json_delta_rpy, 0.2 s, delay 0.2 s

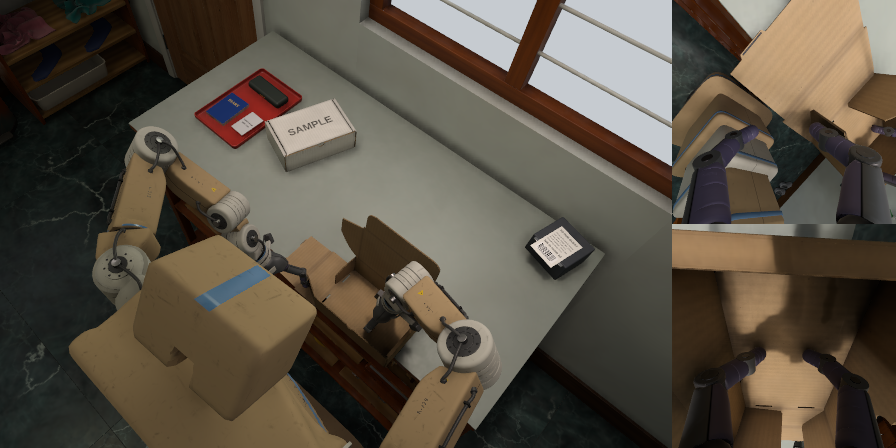R 407 -34 19, 0 19 -98, -100 0 0, 42, tips 0 -29 146, 0 29 146. L 318 183 18, 22 -41 -89, 68 -59 44, 59, tips 0 38 146, 0 -38 147. Base. Camera -29 -242 1227, 40 33 -85, 67 -74 2

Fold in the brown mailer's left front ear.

{"right": {"position": {"x": 0.4, "y": -0.2, "z": -0.2}, "grip": 0.60, "thumb": {"thumb_x": 0.0, "thumb_y": -1.0, "thumb_z": 0.1}, "index": {"index_x": 0.0, "index_y": 1.3, "index_z": 0.2}}, "left": {"position": {"x": 3.5, "y": -23.0, "z": 7.4}, "rotation": {"roll": 0.2, "pitch": 7.2, "yaw": 7.1}, "grip": 0.48}}
